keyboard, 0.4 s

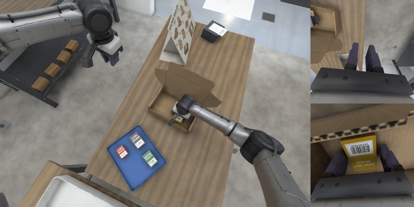R 145 797 252, 0 100 0, -85 0 53, 74. L -164 424 353, -3 100 0, -85 -3 52, 20. Base. Head 3 68. Camera 1618, 0 93 38, 100 0 0

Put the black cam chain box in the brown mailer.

R> a1 r75 s1 q1 z5
